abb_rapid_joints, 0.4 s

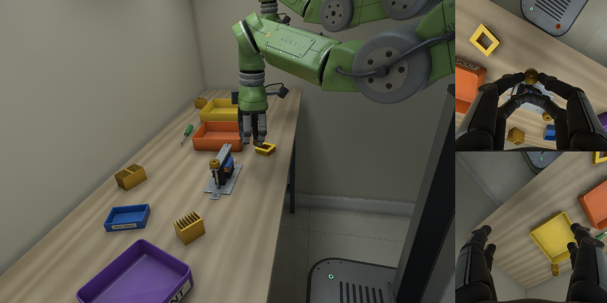R joints 35 -19 87 49 108 162 15, 408 -431 229, 0 0 -100, 55 84 0, 126, tips 18 -74 147, 18 74 147, -18 74 147, -18 -74 147. L joints -35 -38 82 58 39 -123 13, 385 8 108, 8 3 -100, -44 90 -1, 18, tips 19 17 146, 18 -17 146, -18 -6 143, -18 5 143. Torso joints 774. Base. Camera 212 621 435, 32 -81 -49, -95 -31 -11
T_ROB_R: MoveAbsJ [35.5,-19.2,87.4,49.2,107.6,162.1,15.1], vmax, fine, tool0;
T_ROB_R: g_MoveTo 126.1;
T_ROB_R: Set_thumb [18.4,-73.8,146.7];
T_ROB_R: Set_index [18.4,73.7,146.7];
T_ROB_R: Set_middle [-18.4,73.7,146.7];
T_ROB_R: Set_ring [-18.4,-73.7,146.7];
T_ROB_L: MoveAbsJ [-34.5,-37.9,81.6,58.4,38.9,-123.0,12.8], vmax, fine, tool0;
T_ROB_L: g_MoveTo 18.0;
T_ROB_L: Set_thumb [18.8,16.7,146.2];
T_ROB_L: Set_index [18.4,-17.3,146.3];
T_ROB_L: Set_middle [-18.4,-6.2,142.6];
T_ROB_L: Set_ring [-18.4,4.7,142.5];
Set_torso [774.3];
Set_base [0.0,0.0,0.0];

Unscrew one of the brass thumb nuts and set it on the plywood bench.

T_ROB_R: MoveAbsJ [35.5,-19.2,87.3,49.3,107.6,162.0,15.2], vmax, fine, tool0;
T_ROB_R: Set_middle [-18.4,73.6,146.7];
T_ROB_L: MoveAbsJ [-35.4,-34.9,69.0,59.3,31.6,-109.9,-5.1], vmax, fine, tool0;
T_ROB_L: g_MoveTo 4.5;
T_ROB_L: Set_thumb [18.8,14.7,145.7];
T_ROB_L: Set_index [18.4,-14.3,145.3];
T_ROB_L: Set_middle [-18.4,-4.7,142.1];
T_ROB_L: Set_ring [-18.4,3.7,142.0];
Set_base [-0.1,0.1,0.0];
